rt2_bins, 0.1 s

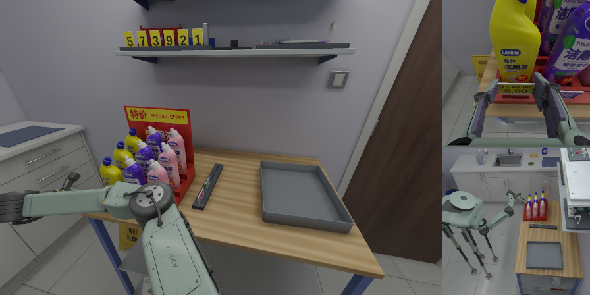R 534 661 89, 80 14 -58, 18 -98 0, 63. Base. Camera 241 35 557, 83 33 -46, 37 -93 0

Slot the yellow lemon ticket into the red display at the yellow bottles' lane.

0 128 128 128 128 128 128 143 128 128 128
